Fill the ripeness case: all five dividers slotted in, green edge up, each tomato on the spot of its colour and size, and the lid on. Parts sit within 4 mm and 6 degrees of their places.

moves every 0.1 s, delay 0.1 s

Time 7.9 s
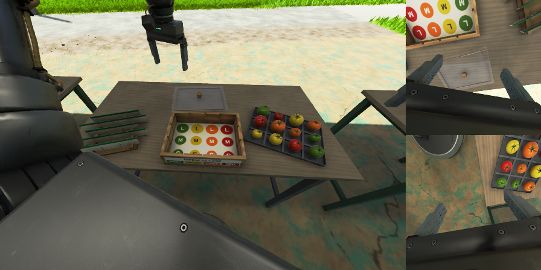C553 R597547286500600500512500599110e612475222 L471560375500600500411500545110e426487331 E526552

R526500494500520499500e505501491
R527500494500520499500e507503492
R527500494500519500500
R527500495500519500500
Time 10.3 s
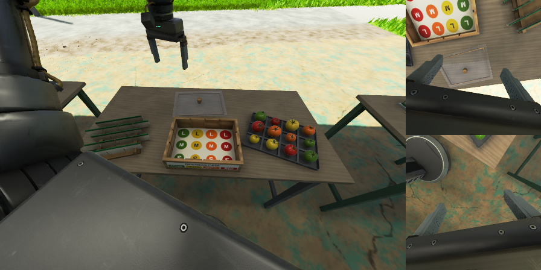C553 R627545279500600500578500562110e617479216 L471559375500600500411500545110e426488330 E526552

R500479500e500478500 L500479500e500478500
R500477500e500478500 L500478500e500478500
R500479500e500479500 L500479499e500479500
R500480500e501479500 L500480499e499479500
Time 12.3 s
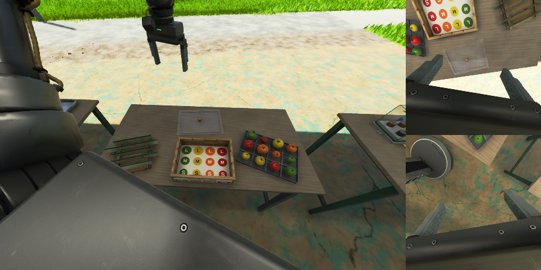C553 R628547279500600500578500562110e618479216 L471561375500600500411500545110e426488331 E526552

hold
hold
L496506497500502500500
L491515495500504500460
L483527492500507500460
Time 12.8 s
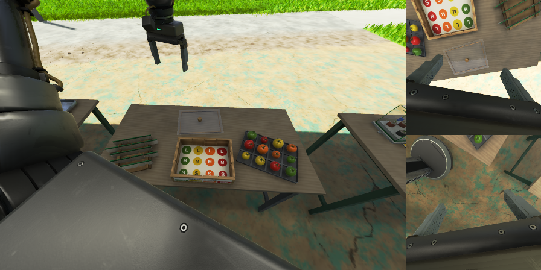C553 R628547279500600500578500562110e618479216 L471561375500600500411500546110e425488331 E526552

L476536489500509500460
L472543487500511500460
L471545485500511500460e465523502
L470546484500511500464e465525502
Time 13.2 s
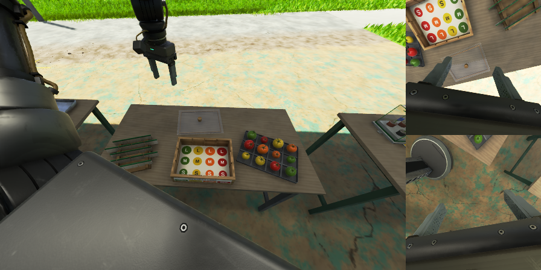C553 R628547279500600500578500562110e618479216 L462575371500600500417500556072e413495333 E526552

L470545484500512500500e463533504
L470544484500512500500e463537503
L468544484500512500500e465537500
L467544484500512500500e465540498
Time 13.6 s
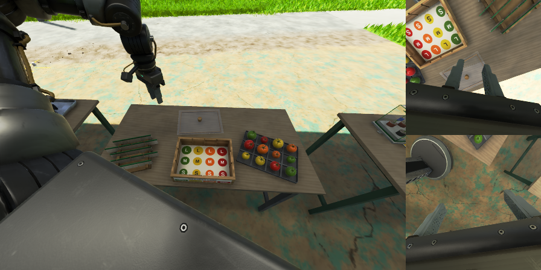C553 R628547279500600500578500562110e618479216 L450593365500600500428500569036e399508335 E526552

L467543483500512500500e466540495
L467543483500511500500e467540491
R500500499 L466542482500511500500e467541487
L466540482500512500500e467544484
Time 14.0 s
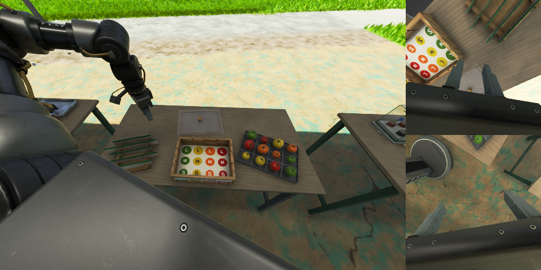C553 R628546279500600500578500562110e618479216 L437611358500600500440500580036e385523333 E526552

L465539482500512500500e468545480
L464540481500512500500e469545475
L463539481500511500500e470543471
L463537481500511501500e473538468
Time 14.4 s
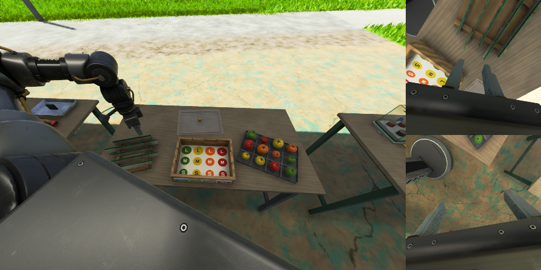C553 R627547279500600500578500562110e618479216 L421629350501600500456500590036e368546321 E526552

L462535481500511501500e475530465
L463534481500512500500e477524464
Re503498500 L466530482500511500500e481513466
L473522486500508501500e487505476
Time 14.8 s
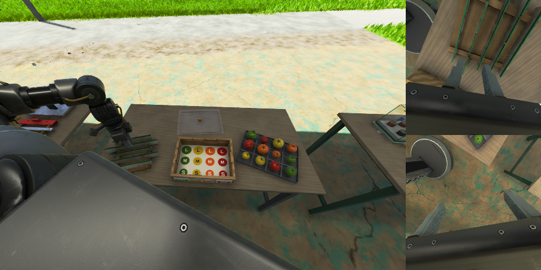C553 R627547279500600500578500562110e618479216 L408642344500600500469500595036e361555311 E526552

L481514490500505501500e491502484
L491506496e495500492
hold
L500500500
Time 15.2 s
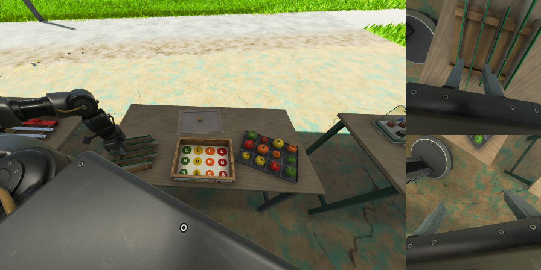C553 R627547279500600500578500562110e619479216 L399649339500600500477500597036e357556304 E526552

hold
hold
L500506500
L500514501
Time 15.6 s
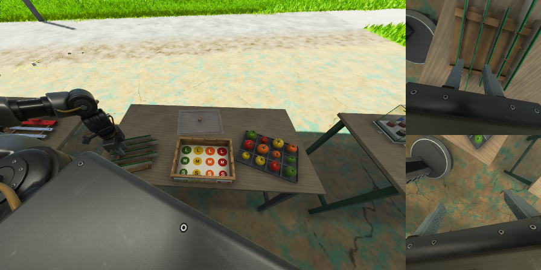C553 R627547279500600500578500562110e618479216 L399649339500600500477500597036e357556304 E526552

L499524502500501500500
L499531503
L498532502
L499529501501500500484
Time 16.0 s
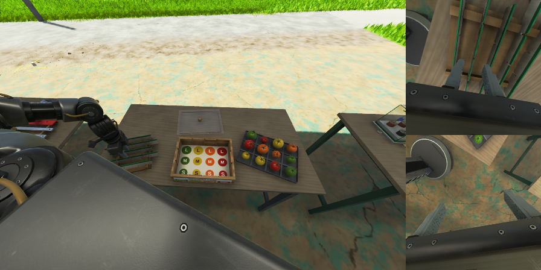C553 R627547279500600500578500562110e618479216 L399659340500600499478501597036e359556308 E526552

L500526500
L500525499
L500520500
L500516500
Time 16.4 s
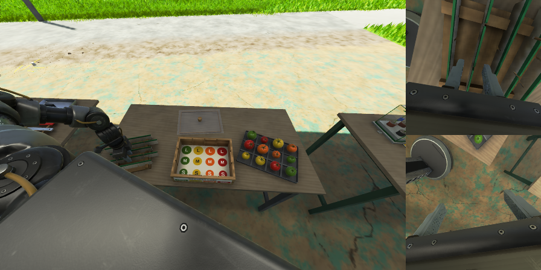C553 R627547279500600500578500562110e618479216 L399670340500600500478500597029e363557314 E526552

L500508500
hold
hold
L500500500500500500480
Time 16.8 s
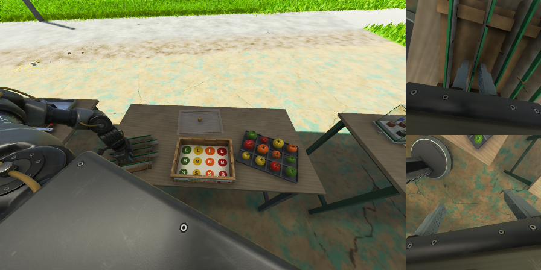C553 R627547279500600500578500562110e618479216 L399673340500600500478500597020e364558316 E526552

hold
hold
hold
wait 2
L500489500
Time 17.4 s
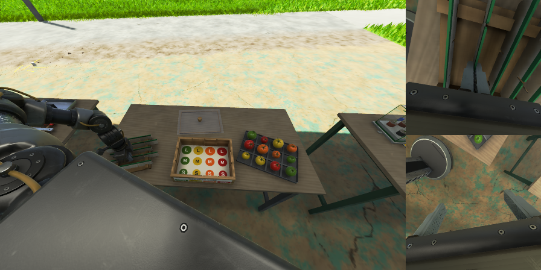C553 R627547279500600500578500562110e618479216 L399673340500600500478500597003e364558316 E526552

L500477500
L501463500
L503454500
L513453500500502500500
